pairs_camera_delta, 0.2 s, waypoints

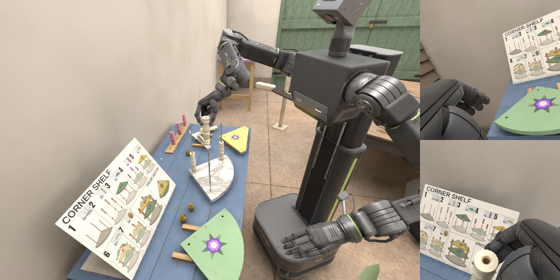R -14 -62 728, -5 100 6, -97 -7 22, 19, tips 12 22 104, 20 54 105, 5 54 105, -9 35 50, -18 34 45. L 242 275 566, -41 61 68, 88 7 47, 81, tips 13 10 103, 18 -89 104, 3 -90 105, -11 -90 102, -24 -88 86. Base. Camera 729, -4 -83 -55

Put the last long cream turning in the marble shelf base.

R: position x=+4 y=+21 z=+15 rotation rx=+1.0 ry=+0.7 rz=-1.1 grip=-14 thumb thumb_x=+1 thumb_y=+5 thumb_z=-1 index index_x=-1 index_y=-3 index_z=+0 middle middle_x=+0 middle_y=-2 middle_z=-1 ring ring_x=+0 ring_y=+0 ring_z=+0 little little_x=+0 little_y=+0 little_z=+0 | L: position x=+0 y=+0 z=+0 rotation rx=-0.1 ry=+0.0 rz=+0.0 | base forward=+0 left=+0 turn_left=+0.1
